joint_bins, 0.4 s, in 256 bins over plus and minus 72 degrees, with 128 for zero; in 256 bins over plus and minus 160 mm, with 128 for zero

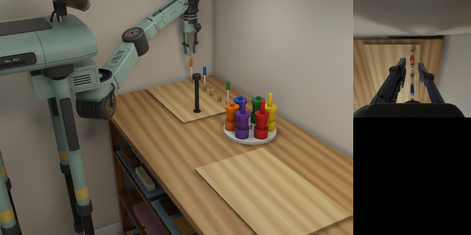R joints -50 109 83 32 -95 -110 -75, 787 358 172, 0 -1 -100, 100 0 0, 30. Torso joints 610. Base. Camera -53 -1269 747, 37 81 -45, 90 -43 -3

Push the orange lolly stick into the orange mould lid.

127 127 127 131 128 129 127 64 128 128 128 128
